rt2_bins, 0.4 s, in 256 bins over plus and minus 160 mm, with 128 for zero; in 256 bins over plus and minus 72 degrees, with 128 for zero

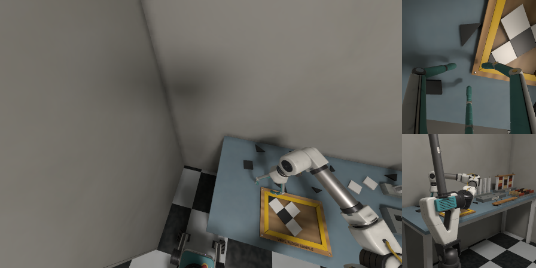R 568 -284 50, -1 0 -100, -94 33 1, 74, tips 0 -43 199, 37 21 200, -38 22 200. Base. Camera 280 7 860, 54 13 -83, 23 -97 -1

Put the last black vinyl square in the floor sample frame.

0 185 176 122 128 128 125 147 128 128 128 128 128 128 128 128 128 128 128 128
